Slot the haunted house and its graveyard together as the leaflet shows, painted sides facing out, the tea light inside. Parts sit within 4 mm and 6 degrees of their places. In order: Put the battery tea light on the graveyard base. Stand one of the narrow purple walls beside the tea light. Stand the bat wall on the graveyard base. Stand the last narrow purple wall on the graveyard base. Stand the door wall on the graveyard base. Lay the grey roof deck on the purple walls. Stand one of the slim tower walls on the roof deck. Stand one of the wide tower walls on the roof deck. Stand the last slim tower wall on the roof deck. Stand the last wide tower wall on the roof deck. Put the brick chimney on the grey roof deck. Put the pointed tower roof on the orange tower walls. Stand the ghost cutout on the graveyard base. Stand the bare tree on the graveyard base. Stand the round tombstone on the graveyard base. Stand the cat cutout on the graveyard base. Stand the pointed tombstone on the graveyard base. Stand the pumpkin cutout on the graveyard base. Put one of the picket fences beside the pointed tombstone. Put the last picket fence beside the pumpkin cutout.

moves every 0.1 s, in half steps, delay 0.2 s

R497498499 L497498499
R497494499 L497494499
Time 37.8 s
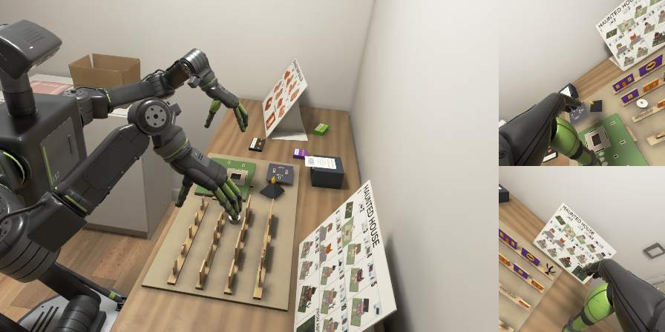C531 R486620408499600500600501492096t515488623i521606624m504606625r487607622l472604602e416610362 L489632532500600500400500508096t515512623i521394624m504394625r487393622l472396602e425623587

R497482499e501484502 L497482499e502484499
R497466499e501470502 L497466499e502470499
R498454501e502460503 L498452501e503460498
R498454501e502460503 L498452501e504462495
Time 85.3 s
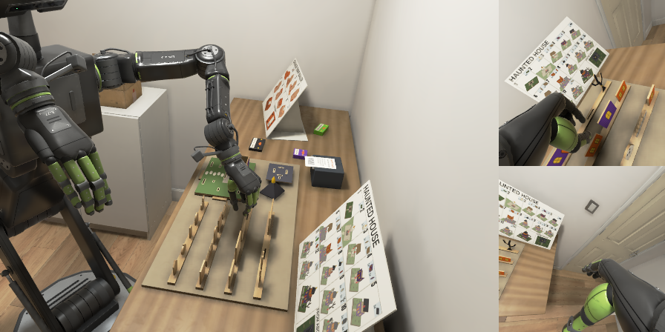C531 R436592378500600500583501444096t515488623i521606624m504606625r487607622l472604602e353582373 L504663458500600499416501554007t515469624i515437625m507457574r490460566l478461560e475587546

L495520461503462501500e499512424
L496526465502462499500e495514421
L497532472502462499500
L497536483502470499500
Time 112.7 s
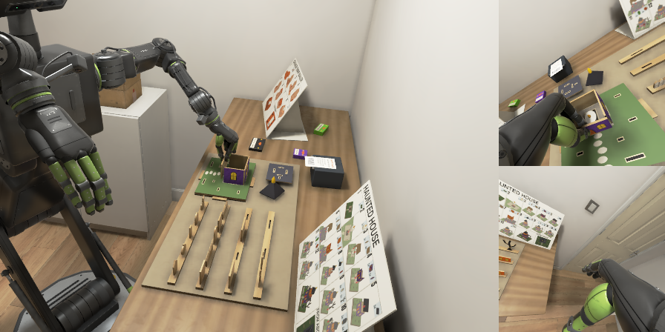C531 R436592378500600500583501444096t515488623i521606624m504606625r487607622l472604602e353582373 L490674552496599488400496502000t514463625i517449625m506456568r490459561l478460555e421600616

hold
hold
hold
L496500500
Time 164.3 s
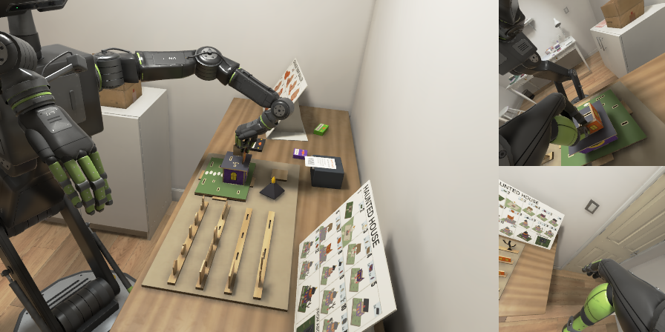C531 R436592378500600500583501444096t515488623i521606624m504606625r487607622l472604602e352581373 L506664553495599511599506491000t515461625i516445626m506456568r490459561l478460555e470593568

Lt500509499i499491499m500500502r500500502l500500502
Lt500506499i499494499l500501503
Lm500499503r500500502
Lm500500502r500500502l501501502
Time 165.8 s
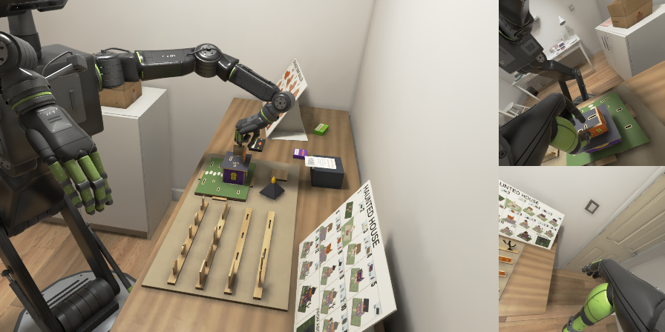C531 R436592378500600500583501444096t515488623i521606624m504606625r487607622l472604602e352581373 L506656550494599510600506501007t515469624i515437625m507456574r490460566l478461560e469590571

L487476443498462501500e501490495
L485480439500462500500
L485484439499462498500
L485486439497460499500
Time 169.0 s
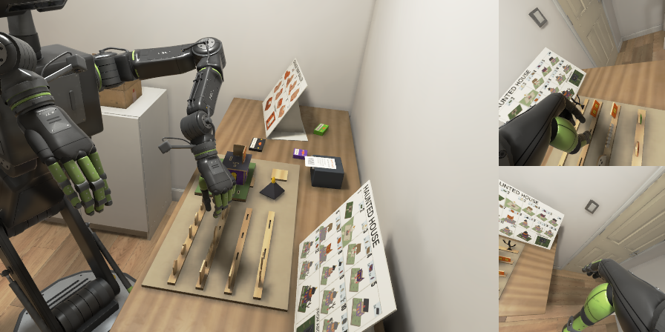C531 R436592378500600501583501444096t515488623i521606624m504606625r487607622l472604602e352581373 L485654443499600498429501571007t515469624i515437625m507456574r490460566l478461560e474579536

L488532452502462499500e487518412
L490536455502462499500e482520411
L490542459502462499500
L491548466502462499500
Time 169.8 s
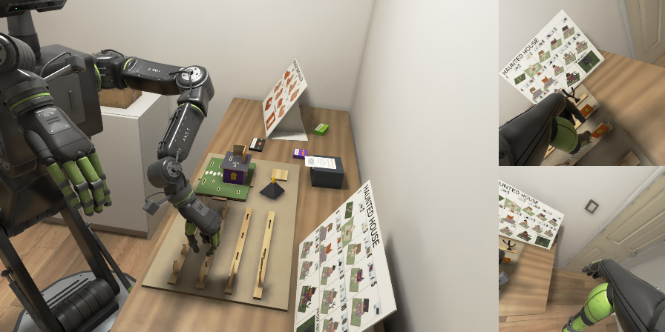C531 R436592378500600501583501444096t515488623i521606624m504606625r487607622l472604602e352581373 L481672427500600500403500524007t515469624i515437625m507456574r490460566l478461560e466593503

L500534504500492500500e491524485
L500526504e493514488
L499512503
hold
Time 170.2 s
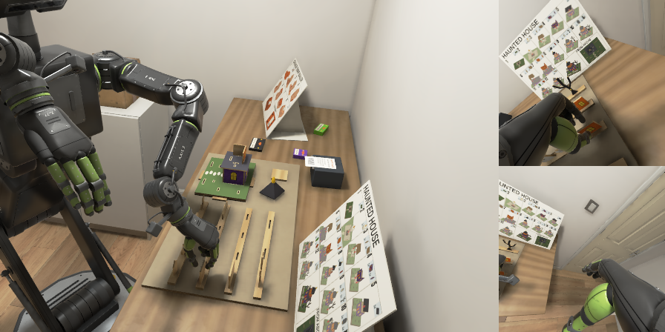C531 R436592378500600501583501444096t515488623i521606624m504606625r487607622l472604602e352582373 L481681426500600500401500516007t515469624i515437625m507456574r490460566l478461560e464599500

L499498503
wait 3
L500498504
L503498505
hold
L500498504
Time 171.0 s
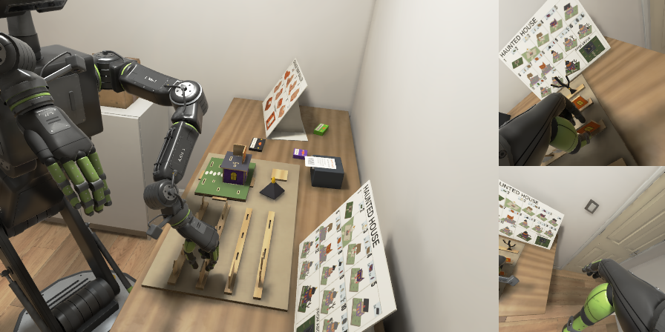C531 R436592378500600501583501444096t515488623i521606624m504606625r487607622l472604602e352582373 L481682426500600500401500516007t515469624i515437625m507456574r490460566l478461560e464599500

hold
hold
L499498503t500496500i501504500
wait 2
Lt500497500i500504500
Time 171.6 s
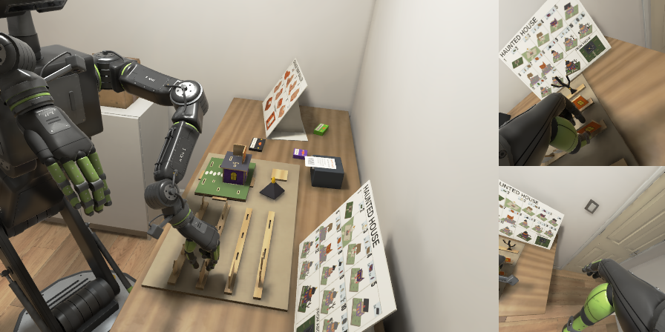C531 R436592378500600501583501444096t515488623i521606624m504606625r487607622l472604602e352582373 L482682427500600500401500516004t515467624i516440625m507456574r490460566l478461560e464599500

Lt500497500i500504500
hold
Lt499497500i500504500
Lt499497500i500504500
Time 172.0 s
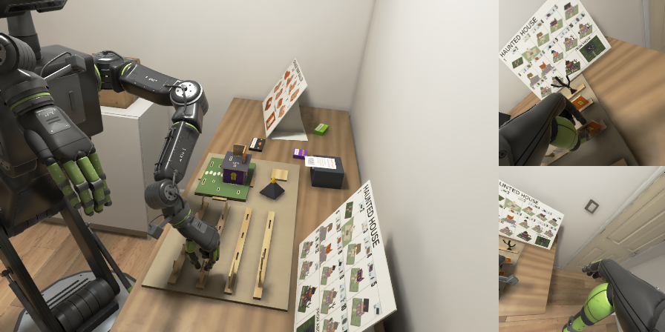C531 R436592378500600501583501444096t515488623i521606624m504606625r487607622l472604602e352582373 L482682427500600500401500516000t515464624i516443625m507456574r490460566l478461560e464599500

Lt500497500i501504500
Lt500499500i500502500
Lt501497499i501504498m500500498r500500498l500500498
Lm500500497r500500497
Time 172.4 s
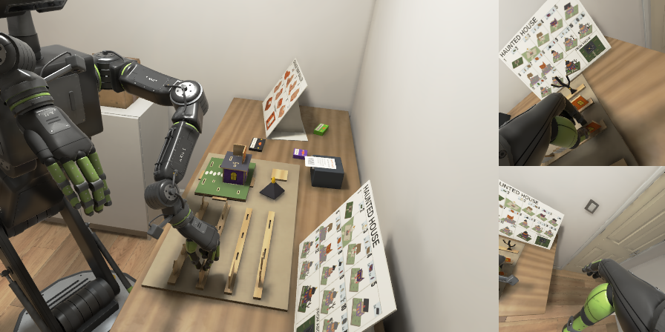C531 R436592378500600501583501444096t515488623i521606624m504606625r487607622l472604602e352582373 L482682427500600500401500516000t515462624i516446626m507456574r490460566l478461560e464599500

Lt501494498i501505498l501500497
Lm500500497r500500497
L499490503t500495499m500500497r500499498l501499498
L499474503r500499498
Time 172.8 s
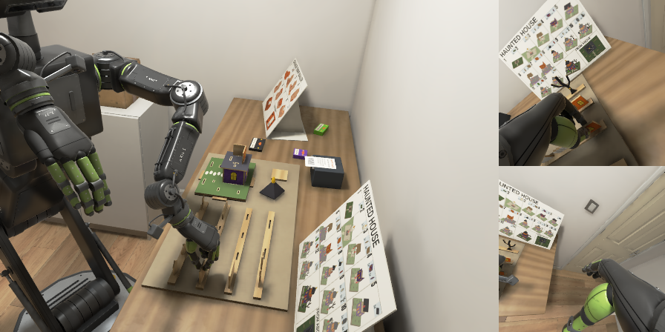C531 R436592378500600501583501444096t515488623i521606624m504606625r487607622l472604602e352582373 L482682427500600500401500516000t515461624i517446625m507456571r490460563l479461557e464599500

L500454504499494498500
L500438507499486498500
L500424519500476500500
L504416537500470500500e504448511
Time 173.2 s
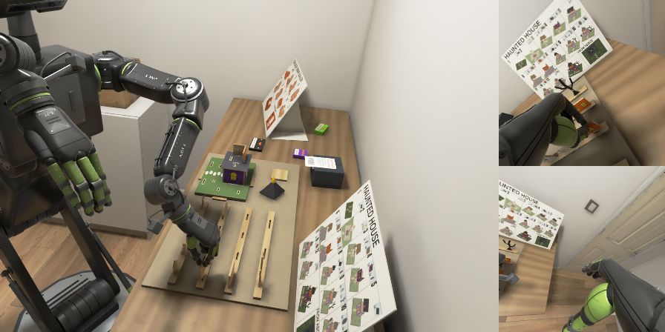C531 R436592378500600501583501444096t515488623i521606624m504606625r487607622l472604602e352582373 L482675427501600500401501513000t515461624i517446625m507456569r490459561l479460556e465594501

L508418556502466499500
L509428574502464499500
L510440587500464500500
L513454597500464500500
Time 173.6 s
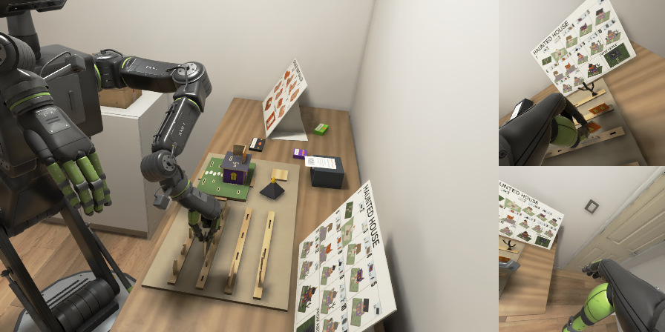C531 R436592378500600501583501444096t515488623i521606624m504606625r487607622l472604602e352581373 L483656438502600500401502486000t515461624i517446625m507456569r490459561l479460556e467584507

L514464601502462499500e516476562
L512474602503462501500e513480562
L510480603503464501500e513486565
L512486607502464499500e511490570
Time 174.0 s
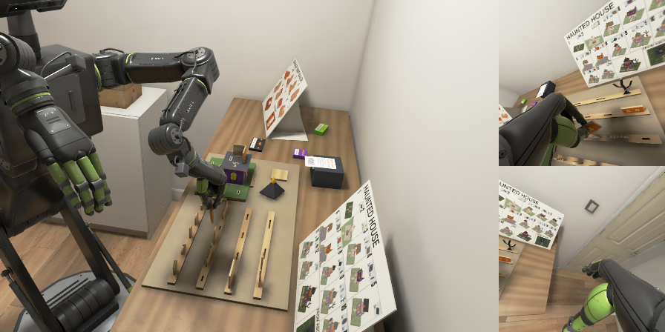C531 R436592378500600501583501444096t515488623i521606624m504606625r487607622l472604602e352582373 L486649456502600500407502463000t515461624i517446625m507456569r490459561l479460556e471578521

L512490607502464499500
L512494607501464502500
L513496608501462502500
L512500607503462501500
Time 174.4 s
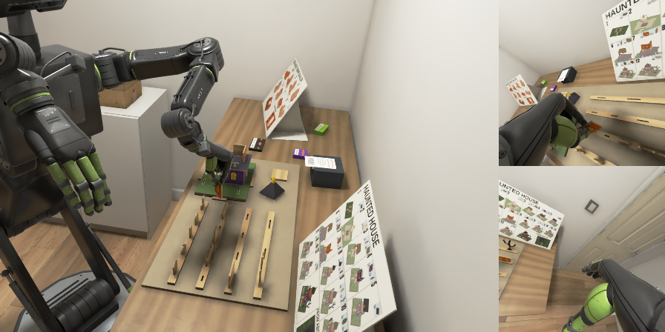C531 R436592378500600501583501444096t515488623i521606624m504606625r487607622l472604602e352581373 L489646481502600501422502437000t515461624i517446625m507456569r490459561l479460556e473577538

L513500604502464499500e494502569
L513500604502464499500
L511500605502464499500
L510500603503464501500
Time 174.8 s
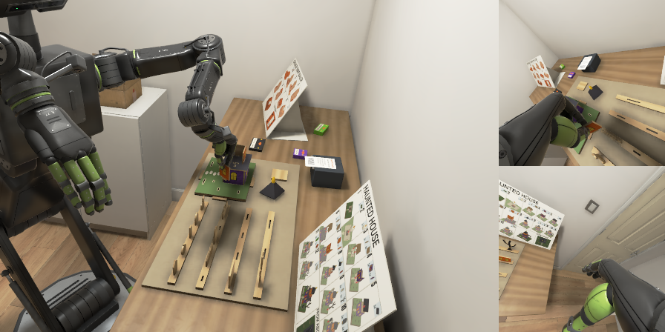C531 R436592378500600501583501444096t515488623i521606624m504606625r487607622l472604602e352581373 L492646501502600502440503420000t515461624i517446625m507456569r490459561l479460556e472578555

L513500604503464501500
L513502604502464499500
L512504602502466499500e473514567
L512506602503466501500e471514561
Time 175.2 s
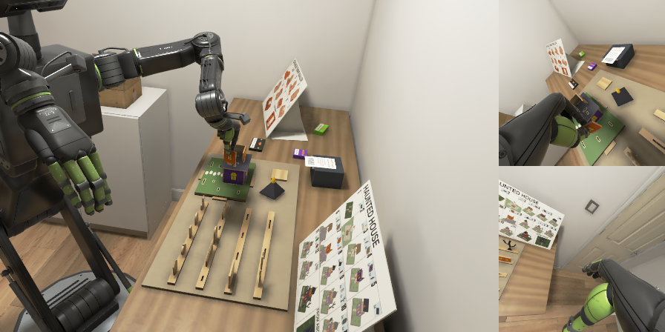C531 R436592378500600501583501444096t515488623i521606624m504606625r487607622l472604602e352582373 L495647526501600503466503406000t515461624i517446625m507456569r490459561l479460556e468582572

L510510587502468499500e474516550
L506522569502474499500t502495499l500500499
L504534542502484499500
L501544518
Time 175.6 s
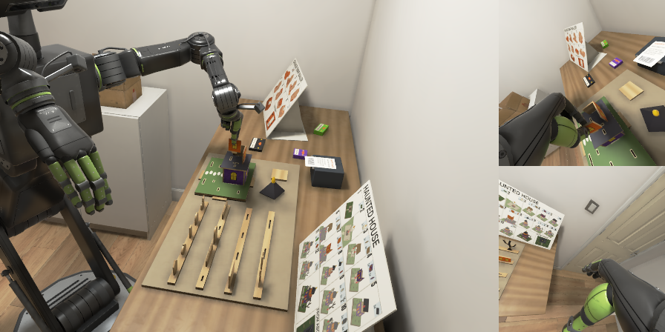C531 R436592378500600500583501444096t515488623i521606624m504606625r487607622l472604602e352582373 L497649544500600504487504401000t515461624i517446625m507456569r490459561l479460556e462585584

L498542504
L496534498
L497520499
L496508500
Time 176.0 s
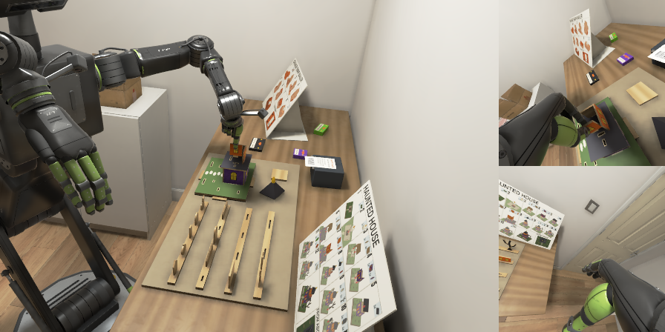C531 R436592378499600500583501444096t515488623i521606624m504606625r487607622l472604602e352582373 L498658548500600504492504400000t516461625i516446626m507456569r490459561l479460555e462588583

L496500500
hold
hold
hold
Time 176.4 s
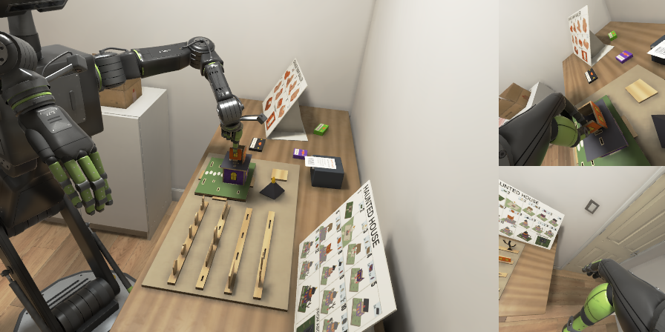C531 R436592378500600500583501444096t515488623i521606624m504606625r487607622l472604602e352582373 L498661548500600504491504400000t516461625i516446626m507456569r490459561l479460555e462589583

hold
L496496498
hold
L496498498
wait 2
L502498499496502500500
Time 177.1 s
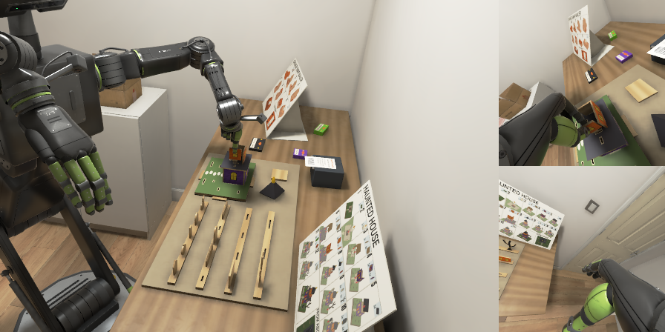C531 R436592378500600500583501444096t515488623i521606624m504606625r487607622l472604602e352582373 L498661547500600504491504400000t516461625i516446626m507456569r490459561l479460555e463589583

L504500500493504500500
L504502502
L499502503
L497502499
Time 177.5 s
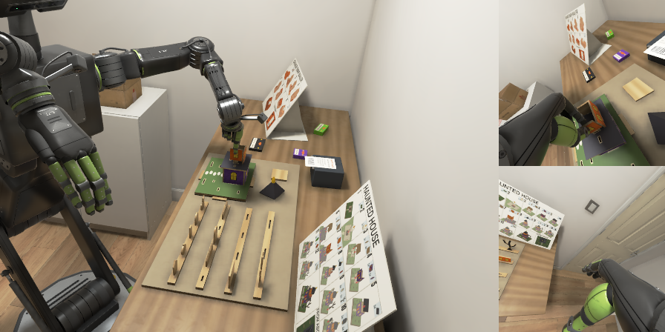C531 R436592378500600500583501444096t515488623i521606624m504606625r487607622l472604602e352582373 L499661547500600501490501401000t516461625i516446626m507456569r490459561l479460555e462589584

L497504499
L497504499
L497504499
hold
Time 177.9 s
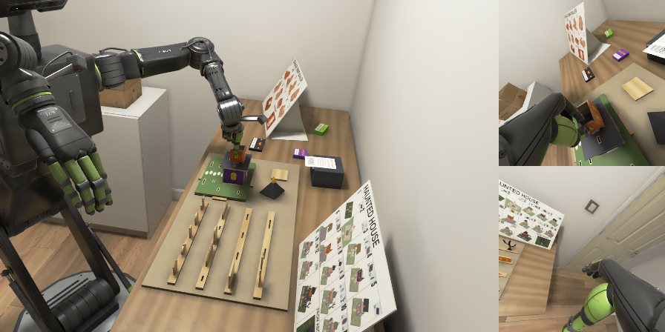C531 R436592378500600500583501444096t515488623i521606624m504606625r487607622l472604602e352582373 L499662547500600501490501401000t516461625i516446626m507456569r490459561l479460555e462589584

L498500501
L498498501
hold
hold
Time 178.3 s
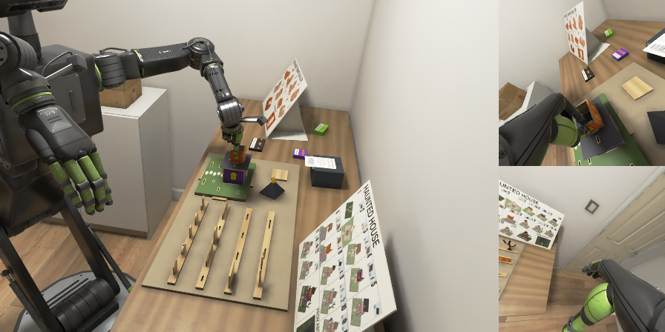C531 R436592378500600500583501444096t515488623i521606624m504606625r487607622l472604602e352582373 L499663547500600501490501401000t516461625i516446626m507456569r490459561l479460555e462590584

L497500499
L497502499t500495498
L498502501
L498502501
hold
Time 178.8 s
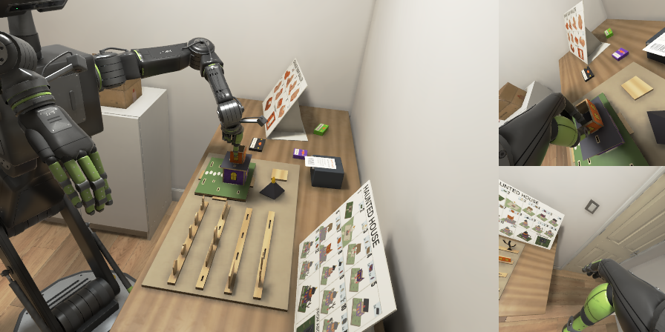C531 R436592378500600500583501444096t515488623i521606624m504606625r487607622l472604602e352582373 L499664547500600501490501401000t515461624i516446626m507456569r490459561l479460555e462590583

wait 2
Lt500498499i500502499
Lt500499500i500501500
Lt500502500i500498500
Lt500504500i500496500
Lt500508500i499492500m500500501r500500501l500500501
Lm500500502r500500502l500500502
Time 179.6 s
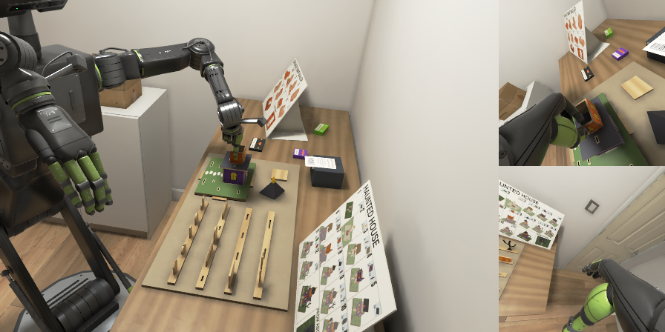C531 R436592378500600500583501444096t515488623i521606624m504606625r487607622l472604602e352582373 L499664547500600501490501401000t515463624i516444626m507456569r490459561l479460555e462590583

Lt500504500i499495500l500500503
Lm500500502r500500502l500500502
Lm500500502r500500502l500500502
Lm500500502r500500502
